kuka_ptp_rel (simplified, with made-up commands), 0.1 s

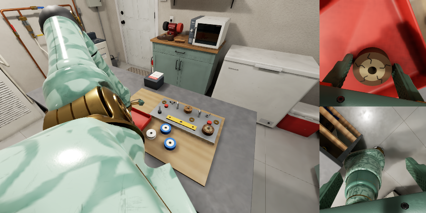R joints 79 46 -80 124 -139 116 -142, 374 -172 163, 0 0 -100, 0 -100 0, 110. L joints 21 113 -85 116 88 -24 6, 132 549 25, 1 0 -100, -19 -98 0, 68. Torso joints 392. Base. Head 64 42. Camera 84 74 576, 32 66 -67, 90 -44 0

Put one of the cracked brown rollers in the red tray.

R: PTP_REL {A1 -0.02, A2 0.06, A3 0.01, A4 0.02, A5 0.01, A6 -0.03, A7 -0.02}
L: PTP_REL {A1 0.00, A2 0.80, A3 0.27, A4 0.55, A5 0.89, A6 -0.22, A7 -0.64}
L: GRIP(68.9)
